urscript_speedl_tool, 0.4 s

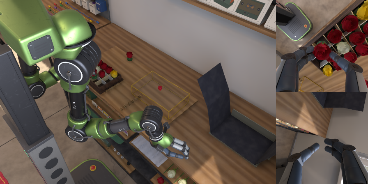R 155 917 547, 76 62 -20, 60 -79 -16, 13, tips 0 -15 146, 12 14 146, -12 14 147. L -309 1037 1228, 0 100 0, 4 0 100, 38, tips 0 28 145, 12 -29 146, -12 -26 146. Base. Camera 1164, -2 71 70, 100 3 0

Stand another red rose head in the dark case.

speedl(in_tool([0.000, 0.000, 0.000, 0.00, 0.00, 0.00]), a=5) # right
rq_move(230) # right
set_thumb([0.000, 0.000, 0.000]) # right
set_index([0.000, 0.000, 0.000]) # right
set_middle([0.000, 0.000, 0.000]) # right
speedl(in_tool([-0.007, 0.003, 0.079, 0.00, 0.00, 0.00]), a=5) # left
rq_move(208) # left
set_thumb([0.000, 0.000, 0.000]) # left
set_index([0.000, 0.000, 0.000]) # left
set_middle([0.000, 0.000, 0.000]) # left
set_base([0.000, 0.000, 0.000])
